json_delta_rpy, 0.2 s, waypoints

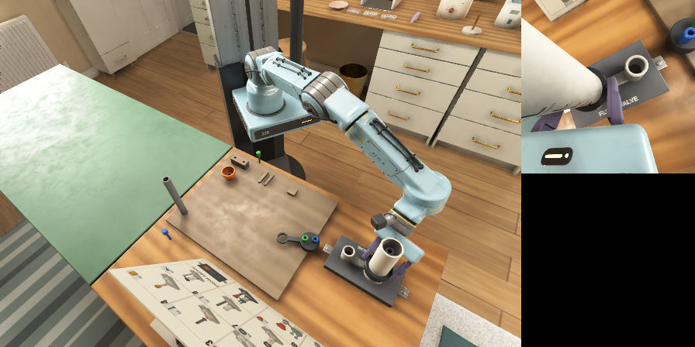R 799 8 59, 27 -74 -61, -94 -34 -1, 59. Camera 978 -269 701, -62 14 -77, 31 95 -8

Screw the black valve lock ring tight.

{"arm": {"position": {"x": 0.5, "y": 0.9, "z": -1.0}, "rotation": {"roll": 0.0, "pitch": 0.0, "yaw": -1.0}, "grip": 0.96}}
